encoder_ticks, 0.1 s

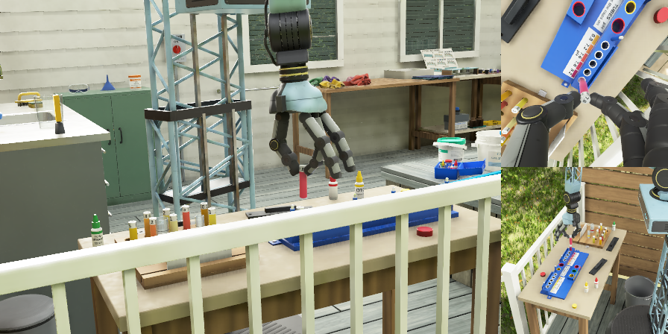R joints 29 61 2 114 21 3 -61, 557 -249 171, 6 2 -100, 98 20 6, 10, tips 0 -17 175, 30 96 176, 0 16 177, -30 95 176. Torso joints 879. Camera 1373 -1140 432, -72 66 -21, 68 73 -5
2381,2745,2067,3341,2290,2080,1352,10,0,-17,175,30,96,176,0,16,177,-30,95,176,879

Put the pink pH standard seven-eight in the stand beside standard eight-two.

2371,2769,2070,3321,2293,2072,1360,0,0,-7,172,30,94,176,0,2,172,-30,95,176,879
